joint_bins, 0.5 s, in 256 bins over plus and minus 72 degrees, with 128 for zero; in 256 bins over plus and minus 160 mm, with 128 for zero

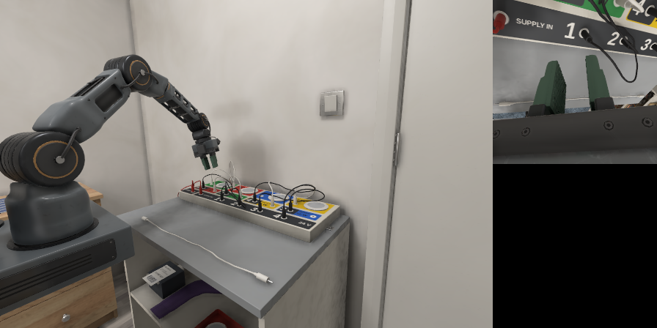R joints -16 42 79 -18 60 -2, 600 103 960, 9 -25 -96, 45 -85 27, 26. Torso joints 512. Base. Camera -15 -639 1140, 74 65 -18, 66 -75 -3

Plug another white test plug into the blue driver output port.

142 112 159 109 124 106 70 128 128 128 128
